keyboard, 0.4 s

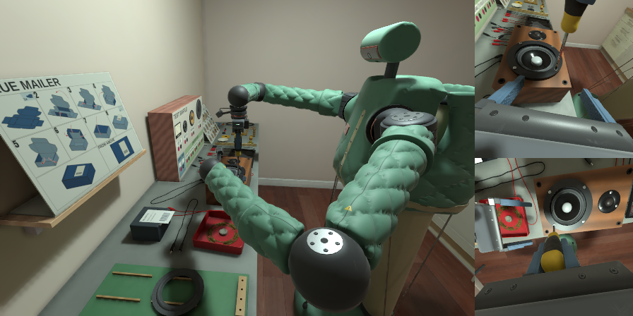R 7 341 937, 0 100 0, 4 0 100, 29. L -23 459 861, 30 53 80, 94 0 -35, 110. Base. Camera 1443, 0 40 92, 100 -1 0

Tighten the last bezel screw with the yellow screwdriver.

R> e47 x10
